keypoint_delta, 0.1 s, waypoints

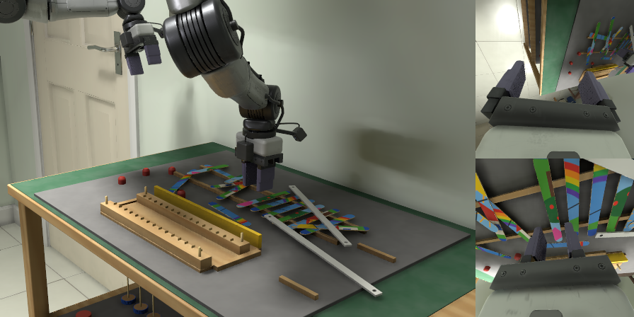R 49 431 1247, 0 100 0, 63 0 -78, 34. L -250 256 1705, 26 92 -30, 58 -40 -71, 94. Base. Camera 492, 0 29 96, 100 -1 0

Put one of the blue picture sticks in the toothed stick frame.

R515526512506499493495499505 L500500499500501501500499502 B500500500
